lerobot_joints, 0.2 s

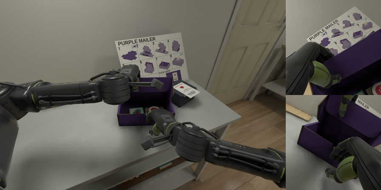R joints 66 26 -79 124 18 -70 77, 447 68 45, 28 35 -89, 84 36 40, 26, tips 15 26 124, 21 67 125, 4 67 125, -12 67 121, -28 70 109. L joints 89 44 -81 124 25 -88 88, 547 146 167, 54 -2 -84, -83 -18 -53, 26, tips 15 -25 125, 21 -67 126, 4 -66 126, -12 -72 121, -28 -79 109. Torso joints 260. Base. Head 13 37. Camera 106 20 463, 77 18 -61, 22 -97 0
{"right_j1.pos": 65.9, "right_j2.pos": 26.0, "right_j3.pos": -79.0, "right_j4.pos": 123.7, "right_j5.pos": 17.6, "right_j6.pos": -69.8, "right_j7.pos": 76.9, "right_grip.pos": 27, "right_thumb_x.pos": 15.2, "right_thumb_y.pos": 26.1, "right_thumb_z.pos": 124.4, "right_index_x.pos": 20.7, "right_index_y.pos": 67.4, "right_index_z.pos": 125.0, "right_middle_x.pos": 3.9, "right_middle_y.pos": 66.7, "right_middle_z.pos": 125.3, "right_ring_x.pos": -12.0, "right_ring_y.pos": 67.5, "right_ring_z.pos": 121.0, "right_little_x.pos": -27.6, "right_little_y.pos": 69.9, "right_little_z.pos": 109.3, "left_j1.pos": 88.6, "left_j2.pos": 44.3, "left_j3.pos": -80.6, "left_j4.pos": 123.9, "left_j5.pos": 25.1, "left_j6.pos": -88.5, "left_j7.pos": 88.3, "left_grip.pos": 28, "left_thumb_x.pos": 14.6, "left_thumb_y.pos": -25.2, "left_thumb_z.pos": 124.8, "left_index_x.pos": 21.4, "left_index_y.pos": -67.0, "left_index_z.pos": 125.6, "left_middle_x.pos": 4.3, "left_middle_y.pos": -66.4, "left_middle_z.pos": 126.0, "left_ring_x.pos": -12.2, "left_ring_y.pos": -71.7, "left_ring_z.pos": 121.5, "left_little_x.pos": -27.7, "left_little_y.pos": -78.9, "left_little_z.pos": 109.3, "t1.pos": 260.1, "forward.pos": 0.0, "left.pos": 0.0, "turn_left.pos": 0.0, "pan.pos": 12.9, "tilt.pos": 37.4}

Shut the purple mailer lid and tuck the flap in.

{"right_j1.pos": 65.9, "right_j2.pos": 26.1, "right_j3.pos": -79.0, "right_j4.pos": 123.6, "right_j5.pos": 17.7, "right_j6.pos": -69.7, "right_j7.pos": 76.8, "right_grip.pos": 28, "right_thumb_x.pos": 15.3, "right_thumb_y.pos": 25.9, "right_thumb_z.pos": 124.4, "right_index_x.pos": 20.6, "right_index_y.pos": 67.6, "right_index_z.pos": 125.0, "right_middle_x.pos": 3.9, "right_middle_y.pos": 68.7, "right_middle_z.pos": 125.3, "right_ring_x.pos": -13.1, "right_ring_y.pos": 68.4, "right_ring_z.pos": 122.0, "right_little_x.pos": -27.8, "right_little_y.pos": 70.1, "right_little_z.pos": 109.4, "left_j1.pos": 88.6, "left_j2.pos": 44.3, "left_j3.pos": -80.5, "left_j4.pos": 123.9, "left_j5.pos": 25.3, "left_j6.pos": -88.4, "left_j7.pos": 88.3, "left_grip.pos": 12, "left_thumb_x.pos": 14.8, "left_thumb_y.pos": -27.6, "left_thumb_z.pos": 124.9, "left_index_x.pos": 21.3, "left_index_y.pos": -63.1, "left_index_z.pos": 125.3, "left_middle_x.pos": 4.4, "left_middle_y.pos": -64.0, "left_middle_z.pos": 125.3, "left_ring_x.pos": -12.2, "left_ring_y.pos": -72.0, "left_ring_z.pos": 120.9, "left_little_x.pos": -27.8, "left_little_y.pos": -78.7, "left_little_z.pos": 109.3, "t1.pos": 260.1, "forward.pos": 0.0, "left.pos": 0.0, "turn_left.pos": 0.0, "pan.pos": 13.0, "tilt.pos": 37.5}
